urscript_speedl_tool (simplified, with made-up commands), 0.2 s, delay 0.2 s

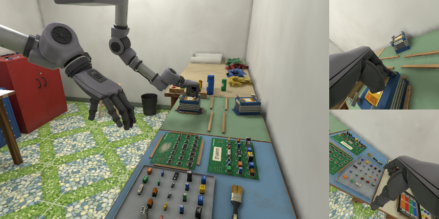R -147 248 517, 0 100 0, 96 0 -27, 96, tips 15 -12 123, 26 105 124, 5 106 125, -16 106 122, -40 102 103. L 180 444 1191, 34 94 9, -85 34 -40, 0, tips 21 -43 80, 20 -44 123, 5 -44 75, -11 -40 66, -27 -37 60. Base. Camera 1316, -1 40 92, 100 2 0

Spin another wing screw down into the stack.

right: speedl(in_tool([0.000, 0.000, 0.000, 0.00, 0.00, 0.00]), a=5)
right: rq_move(0)
right: set_thumb([0.000, 0.000, 0.000])
right: set_index([0.000, 0.000, 0.000])
right: set_middle([0.000, 0.000, 0.000])
right: set_ring([0.000, 0.000, 0.000])
right: set_little([0.000, 0.000, 0.000])
left: speedl(in_tool([0.055, 0.020, -0.008, 0.00, 0.00, 0.00]), a=5)
left: rq_move(255)
left: set_thumb([0.000, 0.000, 0.000])
left: set_index([0.000, -0.008, 0.001])
left: set_middle([0.000, 0.000, 0.000])
left: set_ring([0.000, 0.000, 0.000])
left: set_little([0.000, 0.000, 0.000])
set_base([0.000, 0.000, 0.00])
